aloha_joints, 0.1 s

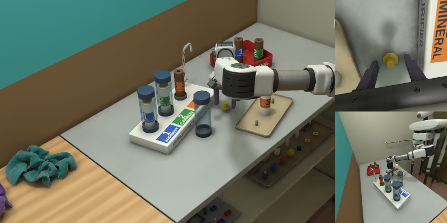R joints -61 100 104 112 86 73 -160, 699 55 878, 1 0 -100, 94 35 1, 54. Torso joints 666. Base. Camera -278 1194 1949, 61 -53 -59, -70 -71 -8
[-1.062, 1.744, 1.812, 1.952, 1.503, 1.275, -2.788, 0.49, 0.666, 0.000, 0.000, 0.000]

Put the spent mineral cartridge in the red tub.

[-1.071, 1.768, 1.782, 1.954, 1.470, 1.294, -2.778, 0.49, 0.666, 0.000, 0.000, 0.000]
